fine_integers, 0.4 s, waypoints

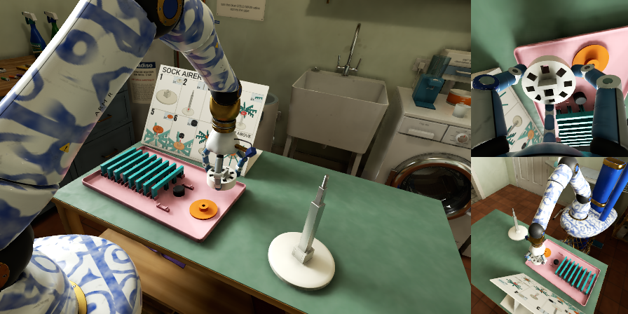R 542 140 66, 0 0 -100, -94 35 0, 78, tips 0 -48 147, 40 23 147, -40 23 146. Camera 128 -316 514, 61 60 -53, 73 -68 8
54186,13981,6610,17899,-25794,70,7795,0,-4847,14658,4037,2305,14661,-3984,2295,14640

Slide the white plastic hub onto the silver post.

53912,3393,19152,15366,-27323,-17,6297,0,-3175,14381,1855,1085,14161,-1819,1025,14064
